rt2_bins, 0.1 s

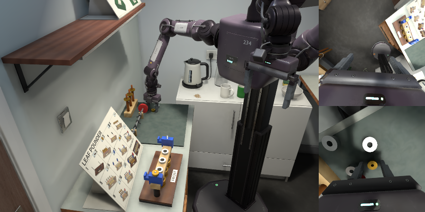R 201 -577 23, 0 0 -100, -39 92 0, 50. L 431 297 575, 0 0 -100, 0 -100 0, 110. Base. Camera 1044 599 930, -52 -68 -52, -78 63 -4

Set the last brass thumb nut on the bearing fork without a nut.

0 128 128 128 128 128 128 199 128 128 128 128 128 128 0 128 128 128
